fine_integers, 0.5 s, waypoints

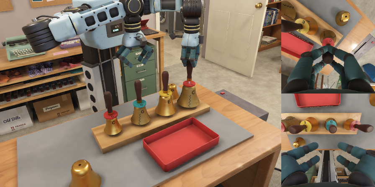R 389 -194 282, 0 0 -100, -34 -94 0, 40, tips 19 -28 113, 19 28 113, -19 28 113, -19 -28 113. L 507 12 246, 0 0 -100, -24 97 0, 0, tips 19 4 130, 19 -5 131, -19 -4 130, -19 5 130. Base. Camera 946 -747 599, -61 62 -49, 74 67 -6
38930,-19412,28224,-30926,5410,31,4029,1868,-2838,11282,1857,2811,11292,-1857,2819,11317,-1857,-2811,11289,50675,1159,24573,3731,-31183,-58,0,1901,367,12972,1857,-526,13058,-1857,-445,12967,-1857,476,12986,0,0,0

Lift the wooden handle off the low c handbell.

40353,-16869,27713,-30927,5411,30,4074,1866,-2858,11308,1857,2842,11302,-1857,2893,11351,-1857,-2819,11307,49817,2866,26137,3560,-31153,40,2,1803,-2597,10654,1857,3671,9032,-1857,3621,9177,-1857,-3608,9189,-14,-2,1
